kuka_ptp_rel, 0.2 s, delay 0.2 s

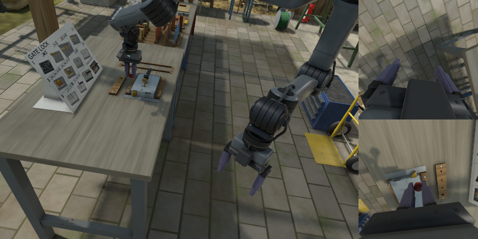R joints 56 -10 115 98 63 -37 -30, 231 -474 130, 0 -1 -100, 56 -83 1, 21. L joints -5 0 1 106 2 -91 -3, 440 253 216, 18 0 -98, 0 -100 0, 94. Torso joints 737. Base. Camera 892 382 761, -60 -48 -64, -68 73 10

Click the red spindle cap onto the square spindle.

R: PTP_REL {A1 -5.78, A2 0.66, A3 -0.74, A4 0.48, A5 2.12, A6 -5.83, A7 -15.13}
R: GRIP(0.0)
L: PTP_REL {A1 0.05, A2 0.00, A3 0.02, A4 -0.03, A5 -0.01, A6 -0.01, A7 -0.01}
